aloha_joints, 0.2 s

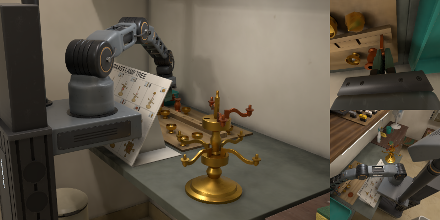R joints -36 73 49 -5 53 39, 580 362 68, 11 0 -99, 0 100 0, 6. Torso joints 575. Base. Camera -419 -1150 533, 53 80 -28, 84 -55 1
[-0.628, 1.267, 0.849, -0.083, 0.933, 0.676, 0.06, 0.575, 0.000, 0.000, 0.000]

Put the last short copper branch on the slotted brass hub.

[-0.631, 1.143, 0.951, -0.092, 0.962, 0.769, 0.00, 0.575, 0.000, 0.000, 0.000]
